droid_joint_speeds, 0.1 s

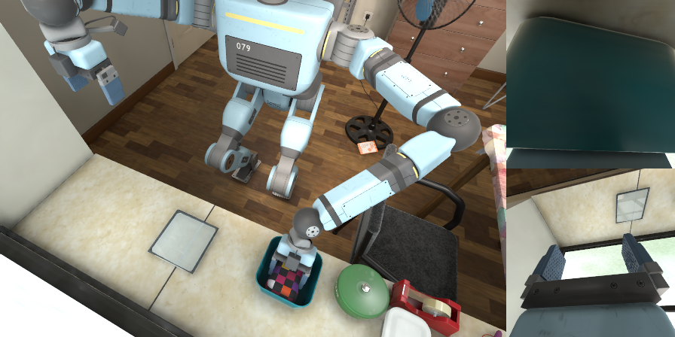R joints 112 28 -89 78 -73 105 -128, 652 -172 416, 0 0 -100, 0 100 0, 94. L joints 94 47 -120 91 -119 43 -118, 720 347 29, 54 -1 -84, 1 100 0, 74. Torso joints 166. Camera 951 328 771, -56 -23 -80, -42 91 3

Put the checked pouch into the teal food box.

[0.01, 0.02, 0.01, 0.03, 0.00, 0.00, 0.01, 0.00, 0.02, 0.01, 0.00, 0.01, 0.07, 0.02, -0.04, 0.00, 0.000]
